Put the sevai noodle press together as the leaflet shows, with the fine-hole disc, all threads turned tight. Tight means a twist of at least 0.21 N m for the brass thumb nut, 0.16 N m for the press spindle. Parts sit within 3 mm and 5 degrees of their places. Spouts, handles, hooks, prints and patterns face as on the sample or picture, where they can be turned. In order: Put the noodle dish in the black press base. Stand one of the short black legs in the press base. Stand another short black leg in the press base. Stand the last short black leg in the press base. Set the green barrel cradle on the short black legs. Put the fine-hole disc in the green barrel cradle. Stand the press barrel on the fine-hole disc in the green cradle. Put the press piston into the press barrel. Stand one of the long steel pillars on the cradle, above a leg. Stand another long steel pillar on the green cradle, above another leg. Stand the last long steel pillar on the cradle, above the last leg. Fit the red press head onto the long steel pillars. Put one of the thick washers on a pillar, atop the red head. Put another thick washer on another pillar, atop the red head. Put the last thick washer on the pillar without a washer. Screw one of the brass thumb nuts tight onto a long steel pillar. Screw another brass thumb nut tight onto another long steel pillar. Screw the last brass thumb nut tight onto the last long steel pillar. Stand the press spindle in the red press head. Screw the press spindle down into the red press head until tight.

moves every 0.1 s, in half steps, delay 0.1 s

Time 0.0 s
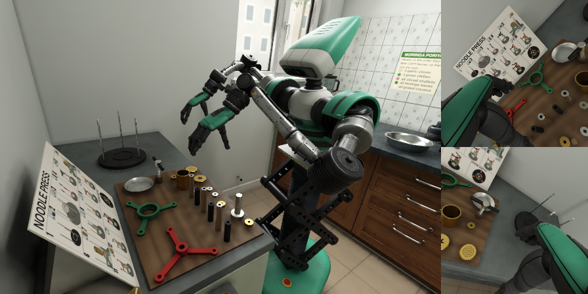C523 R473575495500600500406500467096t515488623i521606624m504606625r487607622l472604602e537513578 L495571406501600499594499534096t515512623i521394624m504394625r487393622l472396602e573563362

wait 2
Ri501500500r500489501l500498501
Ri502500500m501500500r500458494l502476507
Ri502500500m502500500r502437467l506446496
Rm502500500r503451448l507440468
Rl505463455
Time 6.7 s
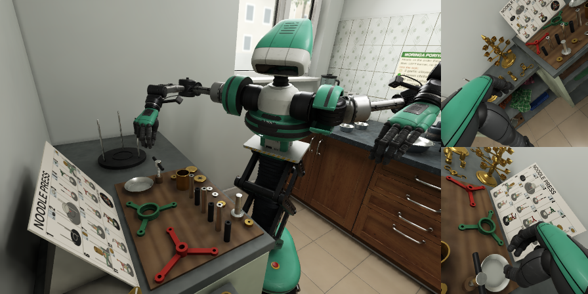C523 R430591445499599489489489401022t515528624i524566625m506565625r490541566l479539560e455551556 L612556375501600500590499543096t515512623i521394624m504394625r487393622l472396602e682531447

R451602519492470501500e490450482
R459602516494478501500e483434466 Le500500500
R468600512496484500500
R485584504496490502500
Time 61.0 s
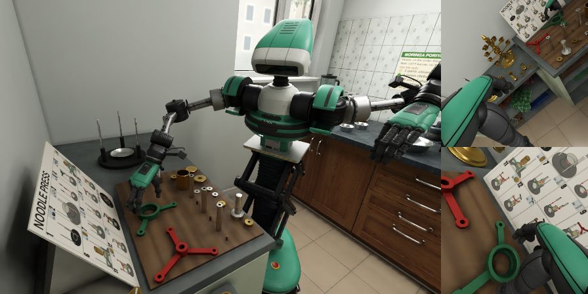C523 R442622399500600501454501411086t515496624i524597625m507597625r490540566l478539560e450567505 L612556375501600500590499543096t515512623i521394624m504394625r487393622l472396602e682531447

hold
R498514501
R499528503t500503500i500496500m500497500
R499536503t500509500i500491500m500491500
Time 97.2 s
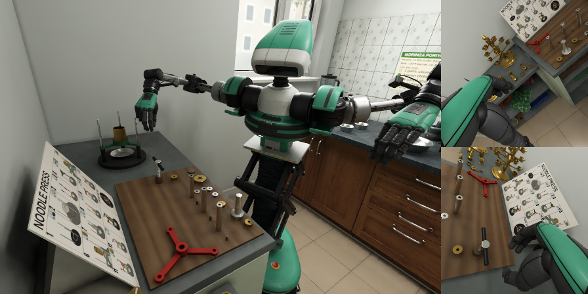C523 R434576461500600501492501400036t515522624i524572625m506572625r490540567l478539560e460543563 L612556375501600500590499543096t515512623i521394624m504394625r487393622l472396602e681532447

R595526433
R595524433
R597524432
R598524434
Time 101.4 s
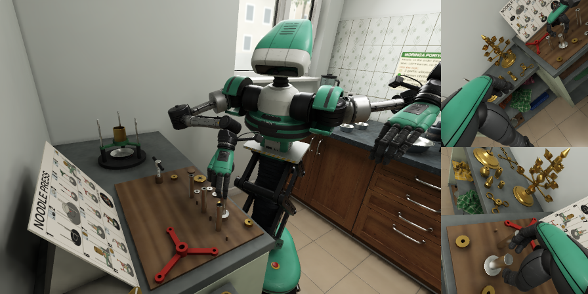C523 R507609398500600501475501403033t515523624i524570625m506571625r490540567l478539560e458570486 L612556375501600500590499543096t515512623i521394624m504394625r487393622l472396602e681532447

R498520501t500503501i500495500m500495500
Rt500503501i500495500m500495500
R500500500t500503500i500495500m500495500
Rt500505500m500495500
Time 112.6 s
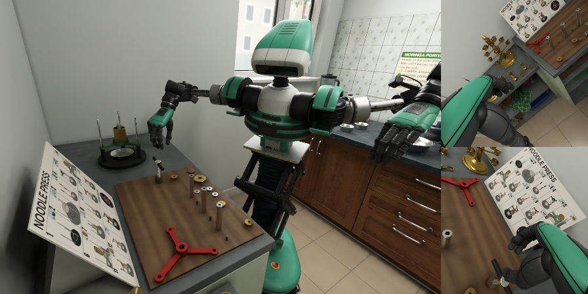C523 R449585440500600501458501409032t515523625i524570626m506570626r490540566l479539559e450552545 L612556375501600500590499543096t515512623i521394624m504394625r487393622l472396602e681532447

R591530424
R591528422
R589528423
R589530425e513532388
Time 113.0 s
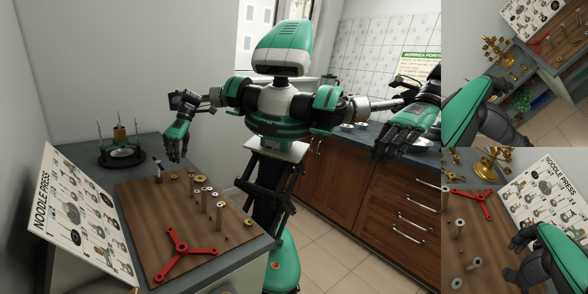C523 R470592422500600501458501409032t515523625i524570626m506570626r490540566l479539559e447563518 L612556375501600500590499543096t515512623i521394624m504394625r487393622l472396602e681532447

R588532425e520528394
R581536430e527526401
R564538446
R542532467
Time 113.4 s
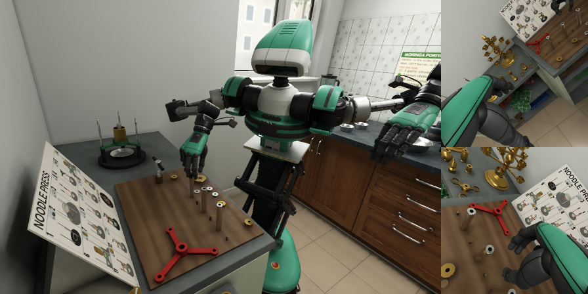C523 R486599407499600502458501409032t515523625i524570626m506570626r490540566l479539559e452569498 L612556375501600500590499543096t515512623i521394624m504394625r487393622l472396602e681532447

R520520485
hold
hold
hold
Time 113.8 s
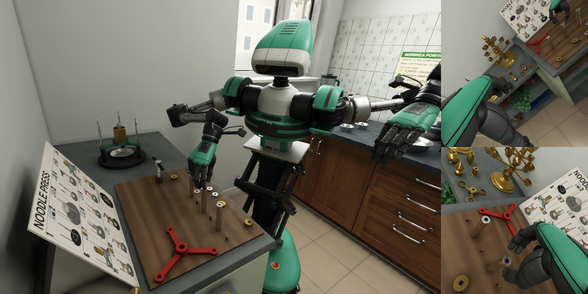C523 R490603404499600501458501409032t515523625i524570626m506570626r490540566l479539559e453570496 L612556375501600500590499543096t515512623i521394624m504394625r487393622l472396602e681532447

hold
hold
hold
R498500501
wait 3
R500514500
R498532501
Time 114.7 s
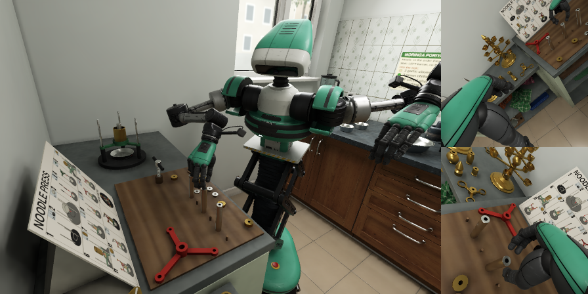C523 R490603404499600501458501409032t515523625i524570626m506570626r490540566l479539559e453570496 L612556375501600500590499543096t515512623i521394624m504394625r487393622l472396602e681532447

R498548501
R500552500t500504500i500496500m500496500
R500548500t500509500i500490500m500490500
R500538500t500508500i500493500m500493500
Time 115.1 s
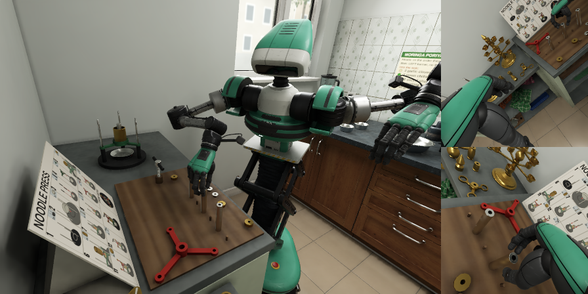C523 R490612404499600501458501409028t515525625i524568626m506568626r490540566l479539559e454574498 L612556375501600500590499543096t515512623i521394624m504394625r487393622l472396602e681532447

R500522500t500506499i499496499m500496499r500500499
Rt500502499i499496499m500496499r500500499
Rt500502500i500496500m500495500
Rt500503499i500498499m500498499
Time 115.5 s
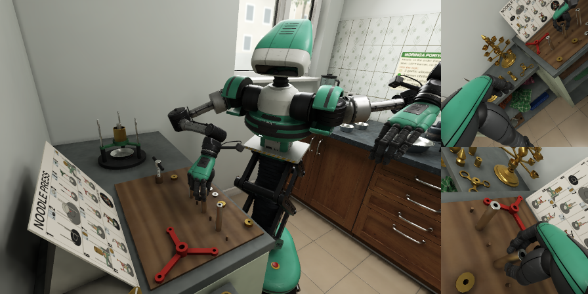C523 R490616404499600501458501409015t515532624i524561625m506562626r490540566l479539559e455576499 L612556375501600500590499543096t515512623i521394624m504394625r487393622l472396602e681532447

Rt501509498i499498499m500497498r500500498l500500498
Rt501512496i499497498m500496497r500500497
Ri499496499r500500497l501500497
R500494500i499495499m500494498r500500497
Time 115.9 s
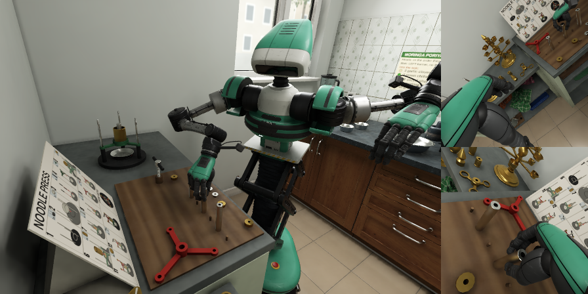C523 R490616405499600501458501409013t515533624i523560625m506561625r490540564l479539558e455576499 L612556375501600500590499543096t515512623i521394624m504394625r487393622l472396602e681532447

R500488500r500500497l501501498
R500470500t500509498r500500497l500500498
R500448500r500500497l500500498e492476492
R490430507e487468499
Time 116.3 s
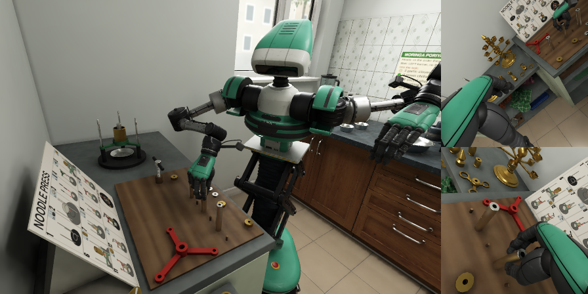C523 R490613404499600501458501409012t515533624i523560625m507561625r490540560l479540554e454574498 L612556375501600500590499543096t515512623i521394624m504394625r487393622l472396602e681532447

R469426520500504500500t501510497r500501498l500501498e481464517
R443432535500506500500
R423438548500506500500
R411446556500506500500r500501499l500501499
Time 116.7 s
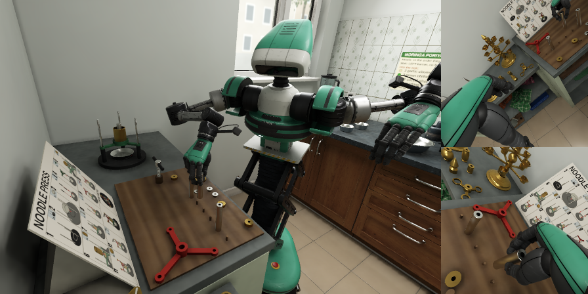C523 R482599409499600501456500410012t515533624i523560625m507561625r490541558l479541552e450567505 L612556375501600500590499543096t515512623i521394624m504394625r487393622l472396602e681532447

R405450558500508500500
R405452558502508499500
R406454560502508499500r499501499
R405454558500508500500e496460582
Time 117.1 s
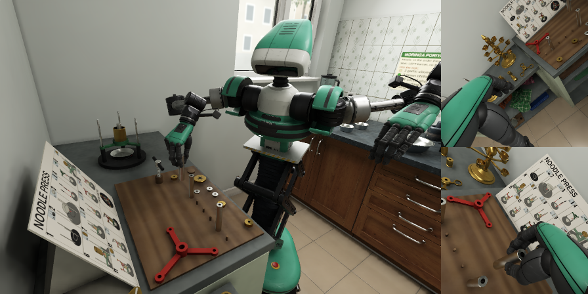C523 R466590419500600501452501412012t515533624i523560625m507561625r490542557l478541552e447562518 L612556375501600500590499543096t515512623i521394624m504394625r487393622l472396602e681532447

R403454559500508500500
R403454559500506500500
R404454561500506500500
R405454558501508502500
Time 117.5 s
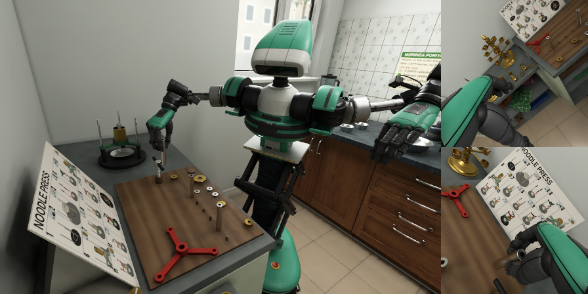C523 R445580433500600500447500415012t515533624i523560625m507561625r490542556l478542551e448554537 L612556375501600500590499543096t515512623i521394624m504394625r487393622l472396602e681532447

R405454558501508502500
R405454558500508500500
R403454559500508500500
R403454559500508500500
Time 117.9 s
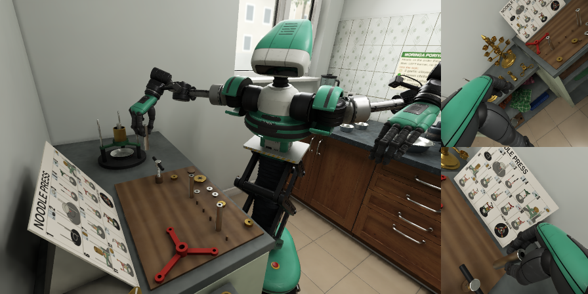C523 R428573443500600500443500418012t515533624i523560625m507561625r490542556l478542551e450550544 L612556375501600500590499543096t515512623i521394624m504394625r487393622l472396602e681532447

R405454558501508502500
R405454558501508502500
R405452558500508500500
R405454558500508500500
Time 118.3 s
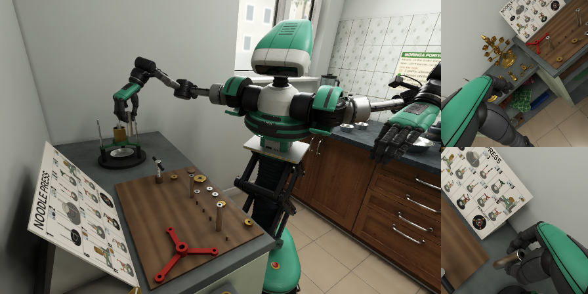C523 R407562457500600500438500421012t515533624i523560625m507561626r490542556l478542551e451548547 L612556375501600500590499543096t515512623i521394624m504394625r487393622l472396602e681532447

R405454558501508502500
R405454558501508502500e491494473
R403452559501508502500e489488464
R403454559501508502500
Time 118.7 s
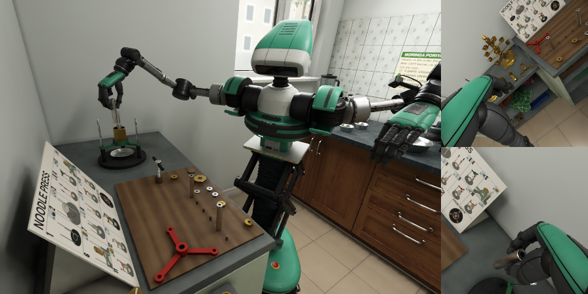C523 R388554469501600500434501425012t515533624i523560625m507561626r490542556l478542551e449547542 L612556375501600500590499543096t515512623i521394624m504394625r487393622l472396602e681532447

R403458559501508502500
R409468557500508500500
R417482551501506502500
R440504537501504502500
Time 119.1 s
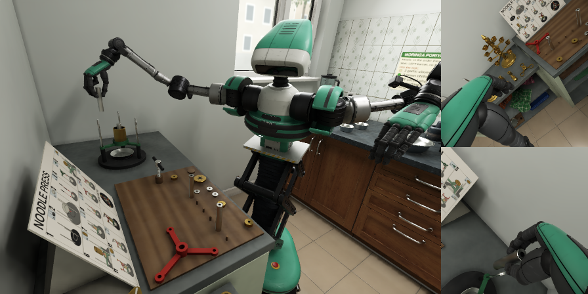C523 R369547481502600500431501428012t515533624i523560625m507561626r490542556l478542551e447542530 L612556375501600500590499543096t515512623i521394624m504394625r487393622l472396602e681532447

R469526518
R491530504
R500518500
R502502499501502502500
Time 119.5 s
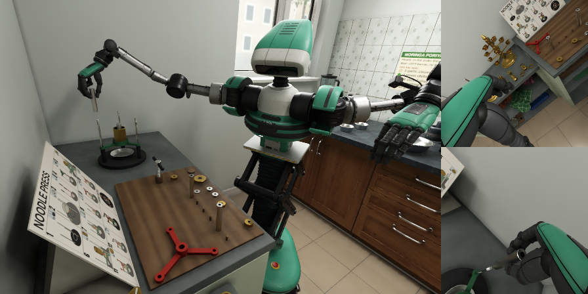C523 R363551485501600500430501429012t515533624i523560625m507561626r490542556l478542551e447543529 L612556375501600500590499543096t515512623i521394624m504394625r487393622l472396602e681532447

hold
hold
R501514502
R502530504
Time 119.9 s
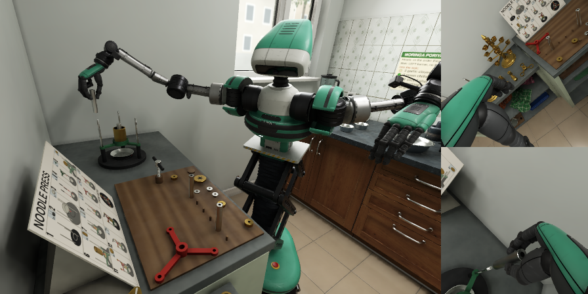C523 R363552485500600501429501429012t515533624i523560625m507561626r490542556l478542551e447543530 L612556375501600500590499543096t515512623i521394624m504394625r487393622l472396602e681532447

R502534504
R501526502
R500518500
R502512499
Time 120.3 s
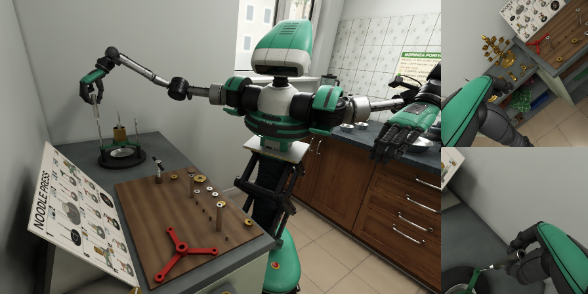C523 R363557485500600501429501429012t515533624i523560625m507561626r490542556l478542551e447546534 L612556375501600500590499543096t515512623i521394624m504394625r487393622l472396602e681532447

R502506499
R500504500
R500506500
R500508500
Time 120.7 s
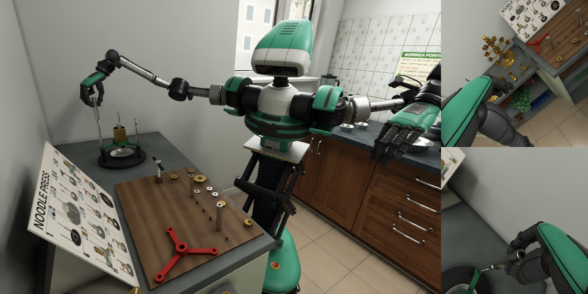C523 R363560485500600501429501429012t515533624i523560625m507561626r490542556l478542551e447547535 L612556375501600500590499543096t515512623i521394624m504394625r487393622l472396602e681532447

hold
hold
hold
hold
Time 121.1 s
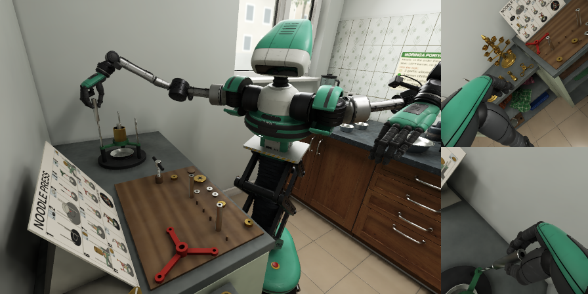C523 R363561485500600501429501429012t515533624i523560625m507561626r490542556l478542551e447547535 L612556375501600500590499543096t515512623i521394624m504394625r487393622l472396602e681532447

R503498501
hold
hold
R502496499
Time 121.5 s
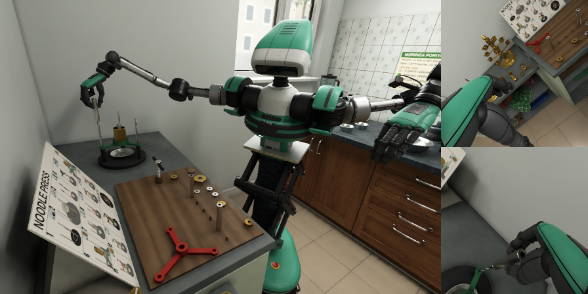C523 R364561485500600501429501429012t515533624i523560625m507561626r490542556l478542551e447547536 L612556375501600500590499543096t515512623i521394624m504394625r487393622l472396602e681532447

hold
hold
hold
R501522502
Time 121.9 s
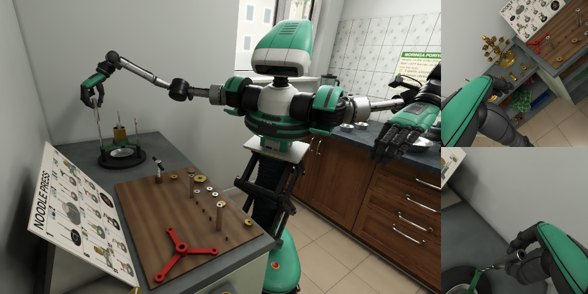C523 R364561485500600501429501429012t515533624i523560625m507561626r490542556l478542551e447547535 L612556375501600500590499543096t515512623i521394624m504394625r487393622l472396602e681532447

R501548502
R502576504
R501588502
R501598502
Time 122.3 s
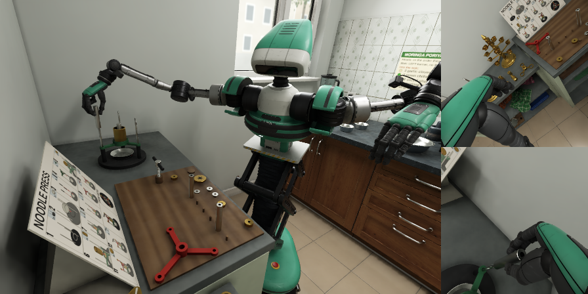C523 R364574486500600501429501429012t515533624i523560625m507561626r490542556l478542551e449551542 L612556375501600500590499543096t515512623i521394624m504394625r487393622l472396602e681532447

R503596501
R503580501
R502560499t500507498i500496499m499496498
R502534499t500502499i500499499m500498499
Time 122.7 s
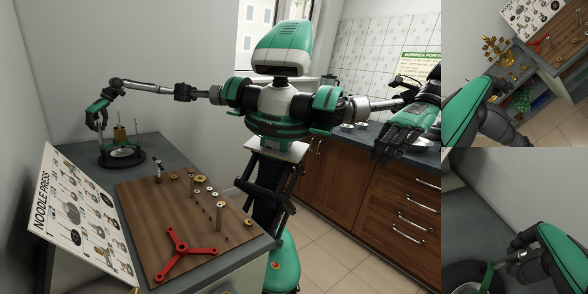C523 R363589486500600501429500429012t515533624i523560625m507561626r490542556l478542551e451552546 L611556375501600500590499543096t515512623i521394624m504394625r487393622l472396602e681532447

R502514499t500499500i500501500m500501500
Rt501499500
Rt501498500i500502500m500501500
Rt500497500i500503500m500502500
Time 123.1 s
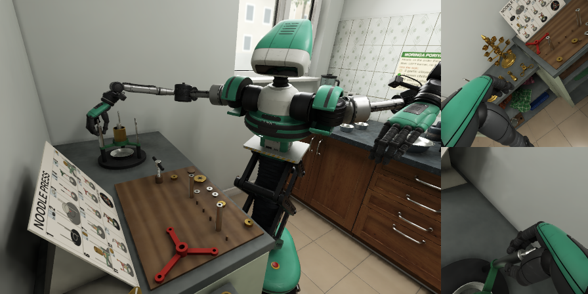C523 R364592486500600501429500429016t515532624i524561625m507563626r490542556l478542551e451553546 L612556375501600500590499543096t515512623i521394624m504394625r487393622l472396602e681532447

Rt500494500i500506500m500506499r500499501l500499501
Ri500506500r500499504l500498504
Rm500503500l500499503
Rr500499507l501498503
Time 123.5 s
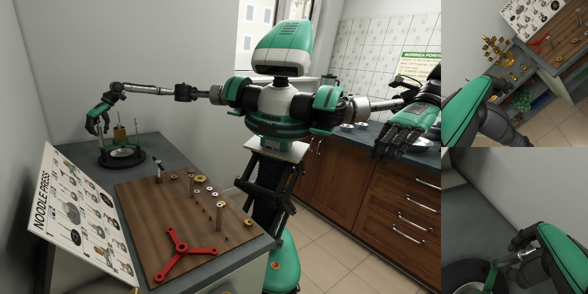C523 R364592486500600501429500429027t515526624i524567625m507569625r490541559l478540554e451553546 L612556375501600500590499543096t515512623i521394624m504394625r487393622l472396602e681532447

R500486500l501498503
R500464500r500500504l501499503
R500434500t500498500i500502500m500502500r500500502e496486491
R500406500l501500501
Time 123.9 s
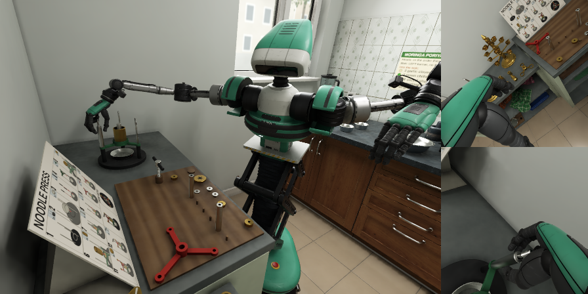C523 R364588486500600501429500429028t515526624i524568625m507569626r490540565l479538558e451553546 L612556375501600500590499543096t515512623i521394624m504394625r487393622l472396602e681532447

R504398498t500498500l500500501
R510412493500498500500
R530442478500496500500l500501501
R561472459500494500500
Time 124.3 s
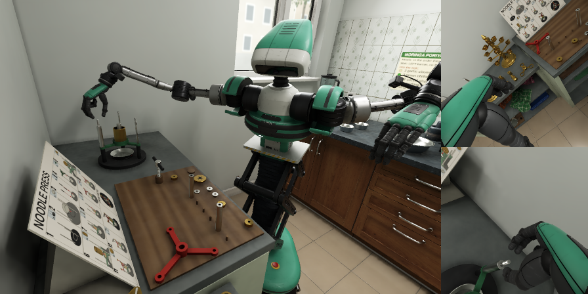C523 R365570485500600500430500429032t515524624i524570625m507570626r490540566l478538559e449550542 L612556375501600500590499543096t515512623i521394624m504394625r487393622l472396602e681532447

R586498441502490499500
R598512434502490499500
R599518431499490498500
R600522429499490498500
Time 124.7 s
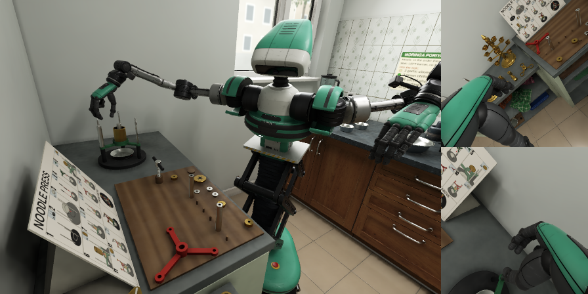C523 R384570471499600501435500424032t515524624i524570625m507570626r490540566l478539559e452549548 L612556375501600500590499543096t515512623i521394624m504394625r487393622l472396602e681532447

R598524430499488498500
R598524430499488498500
R599524431499488498500
R599522431499490498500
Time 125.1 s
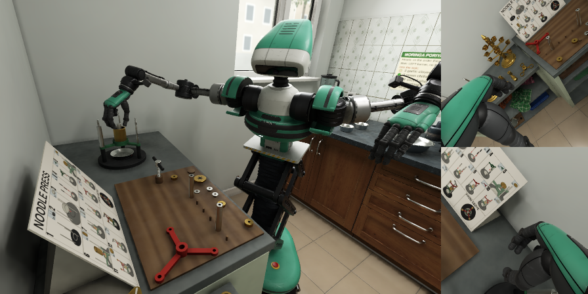C523 R401574458500600501440500420032t515524624i524570625m507570626r490540566l478539559e452549550 L612556375501600500590499543096t515512623i521394624m504394625r487393622l472396602e681532447

R599524431499490498500
R598524430500490500500e488514468
R598524430500488500500e487516460
R598520430500488500500e486518452
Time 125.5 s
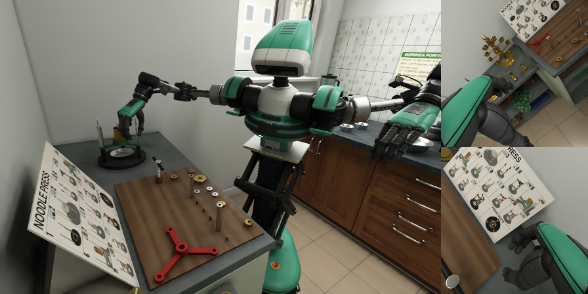C523 R423579442499600501447501416032t515524624i524570625m507570626r490540566l478539559e450552543 L612556375501600500590499543096t515512623i521394624m504394625r487393622l472396602e681532447

R599522431499490498500
R599522431499490498500
R597522432500490500500
R597522432500488500500
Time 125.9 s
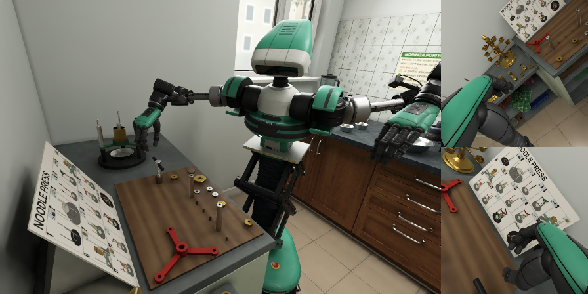C523 R442584428500600501453501412032t515524624i524570625m507570626r490540566l478539559e447558531 L612556375501600500590499543096t515512623i521394624m504394625r487393622l472396602e681532447

R598522430500488500500
R598524430500490500500
R598522430500490500500
R597522432499490498500e513520414
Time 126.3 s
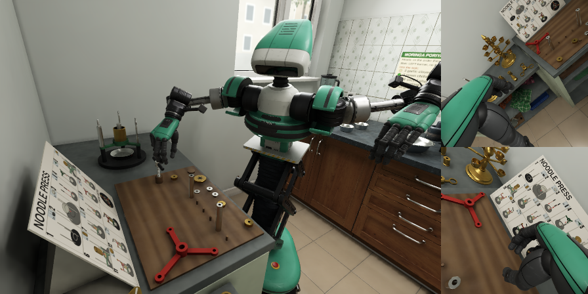C523 R462589414500600502460501409032t515524624i524570625m507570626r490540566l478539559e448564514 L612556375501600500590499543096t515512623i521394624m504394625r487393622l472396602e681532447

R599522431497490499500e519516413
R597524432498490501500
R597524432500488500500
R597524432500488500500
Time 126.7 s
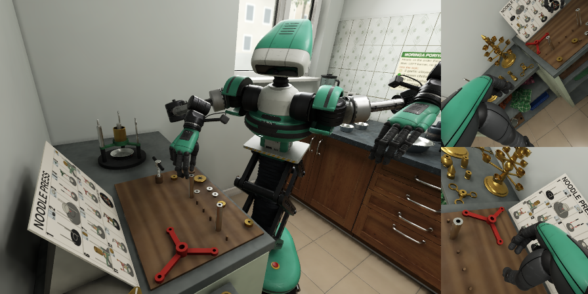C523 R481594400500600502467501406032t515524624i524570625m507570626r490540566l478539559e453567496 L612556375501600500590499543096t515512623i521394624m504394625r487393622l472396602e681532447

R597526432498490501500
R595530433498490501500
R580532444499492498500e542508436
R557532460499494498500
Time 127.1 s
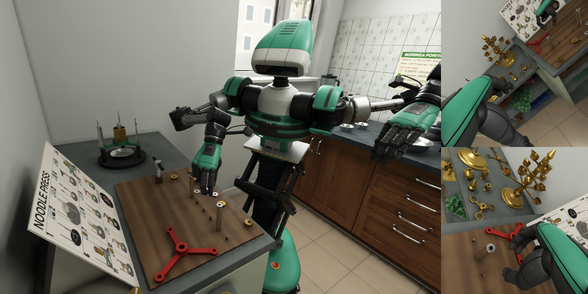C523 R499600386499600502473501404032t515524624i524570625m507570626r490540566l478539559e462570480 L612556375501600500590499543096t515512623i521394624m504394625r487393622l472396602e681532447

R532524478
R512514493498498501500
R502502499
hold
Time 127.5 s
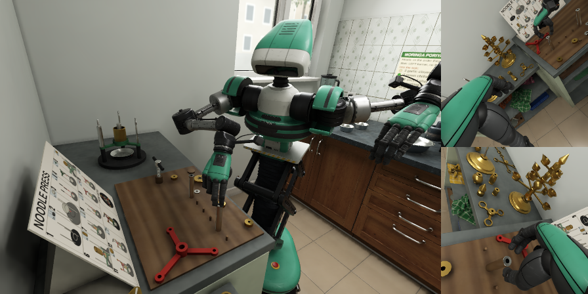C523 R503603383499600501475501403032t515524624i524570625m507570626r490540566l478539559e464571477 L612556375501600500590499543096t515512623i521394624m504394625r487393622l472396602e681532447

hold
hold
hold
R498500501
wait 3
R500514500
R500530500
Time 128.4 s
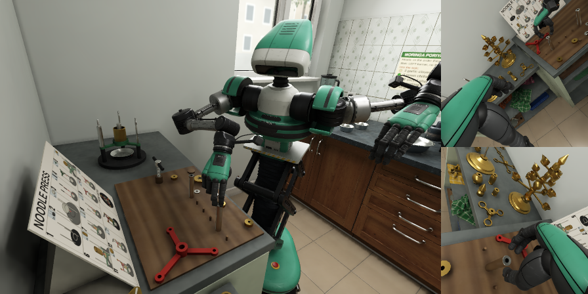C523 R503603383499600501475501403032t515524624i524570625m507570626r490540566l478539559e464571477 L612556375501600500590499543096t515512623i521394624m504394625r487393622l472396602e681532447

R498548501
R498554501t500502500i500497500m500497500
R500550500t500507500i500492500m500491500
R500536500t500511500i500488500m500488500
